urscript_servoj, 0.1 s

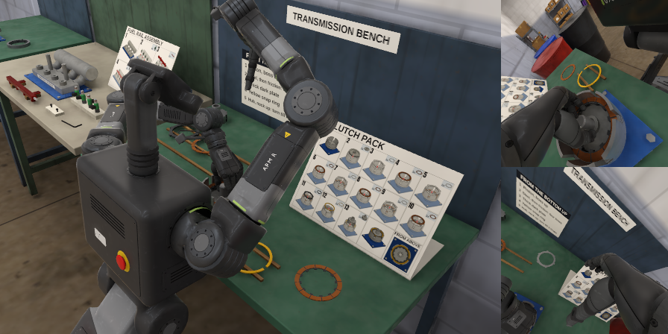R joints 138 6 -78 74 -88 104 -110, 435 48 1271, -1 0 -100, 100 0 -1, 96, tips 15 -12 123, 21 106 124, 4 106 125, -13 107 122, -28 104 102. L joints 91 54 -83 125 111 -61 -36, 327 94 932, 0 -4 -100, 19 98 -4, 27, tips 15 -18 124, 14 -76 126, 6 -44 74, -10 -40 66, -22 -39 59. Torso joints 237. Base. Camera -355 -711 1713, 59 60 -55, 72 -69 2
servoj([2.4055, 0.0992, -1.3611, 1.2981, -1.5322, 1.8095, -1.9278]) # right
rq_move(0) # right
set_thumb([0.015, -0.012, 0.123]) # right
set_index([0.021, 0.106, 0.124]) # right
set_middle([0.004, 0.106, 0.125]) # right
set_ring([-0.013, 0.107, 0.122]) # right
set_little([-0.028, 0.104, 0.102]) # right
servoj([1.5902, 0.9510, -1.4480, 2.1868, 1.9451, -1.0597, -0.6201]) # left
rq_move(182) # left
set_thumb([0.015, -0.018, 0.124]) # left
set_index([0.014, -0.076, 0.126]) # left
set_middle([0.006, -0.044, 0.074]) # left
set_ring([-0.010, -0.040, 0.066]) # left
set_little([-0.022, -0.039, 0.059]) # left
set_torso([0.237])
set_base([0.000, 0.000, 0.0000])

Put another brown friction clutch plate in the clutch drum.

servoj([2.4058, 0.0998, -1.3610, 1.2990, -1.5321, 1.8096, -1.9275]) # right
servoj([1.6125, 0.9505, -1.4274, 2.1847, 1.9726, -1.0821, -0.6098]) # left
rq_move(188) # left
set_thumb([0.015, -0.019, 0.124]) # left
set_index([0.014, -0.075, 0.125]) # left
set_middle([0.006, -0.043, 0.074]) # left
set_little([-0.021, -0.039, 0.059]) # left
set_base([0.000, 0.000, 0.0001])
